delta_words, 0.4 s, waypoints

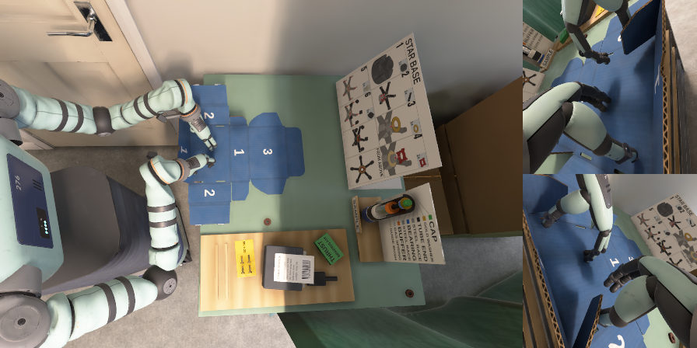R -137 886 269, 5 100 3, 84 -6 54, 36, tips 12 15 104, 18 64 105, 4 64 105. L -142 912 380, -6 100 7, -74 -10 67, 71, tips 13 2 104, 19 -85 104, 3 -78 104. Base. Camera 930, 6 96 27, 100 -7 0

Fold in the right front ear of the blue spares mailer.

R left 24 down 17 away 24 tipnear 2 tipleft 4 close 1t502502500i500500500m500500500 L left 2 down 12 away 2 tipaway 1 tipleft 2 open 4t500499500i499504501m499488502 B500500500
